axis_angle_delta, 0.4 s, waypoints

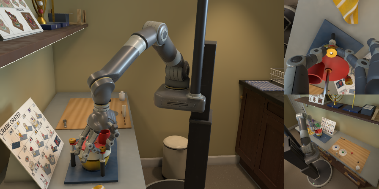R 268 616 149, 4 -10 -99, 63 77 -5, 21, tips 0 -23 175, 30 97 176, 0 21 177, -30 98 175. Base. Camera -135 1535 672, 24 -93 -28, -96 -26 3

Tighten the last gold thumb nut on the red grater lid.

position: 0.1 -0.1 0.1; rotation: 0.01 -0.09 -1.00 12.6; gripper: 0.6; thumb: 0.0 2.8 -1.3; index: 0.0 -0.2 0.1; middle: 0.0 -4.2 -2.3; ring: 0.0 -0.3 0.1
base: 0.0 0.0 0.0
